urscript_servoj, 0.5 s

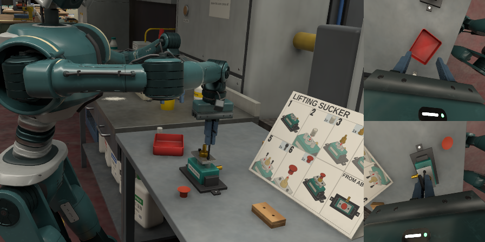R joints 95 11 -98 80 -83 84 138, 481 5 144, -1 1 -100, -94 -35 1, 4. L joints 38 68 -23 129 -90 102 -14, 350 276 188, 8 -19 -98, -91 -42 0, 64. Torso joints 431. Base. Camera 417 -1061 547, -2 95 -31, 100 4 5
servoj([1.6582, 0.1897, -1.7051, 1.4032, -1.4533, 1.4640, 2.4107]) # right
rq_move(245) # right
servoj([0.6709, 1.1863, -0.4065, 2.2535, -1.5632, 1.7883, -0.2510]) # left
rq_move(107) # left
set_torso([0.431])
set_base([0.000, 0.000, 0.0000])

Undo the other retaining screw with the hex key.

servoj([1.6407, 0.1932, -1.6889, 1.4063, -1.4752, 1.4684, 1.8764]) # right
rq_move(255) # right
